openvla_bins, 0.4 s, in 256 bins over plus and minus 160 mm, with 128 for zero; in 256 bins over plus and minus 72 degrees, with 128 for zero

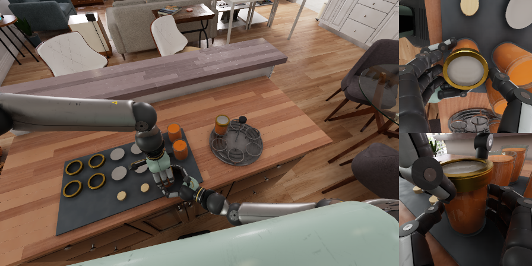R -138 194 709, -87 -30 39, 48 -70 52, 63, tips 0 -41 145, 23 40 146, 0 40 146, -23 40 146. L -146 154 662, -1 60 80, -36 -75 55, 72, tips 0 46 145, 23 -43 146, 0 -44 147, -23 -43 146. Base. Camera 739, 0 -59 -80

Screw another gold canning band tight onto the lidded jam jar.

128 128 128 128 128 128 99 128 128 128 128 128 128 128 128 128 128 128 128 128 128 128 128 104 96 144 128 128 128 128 128 128 128 128 128 128 128 128 128 128 128
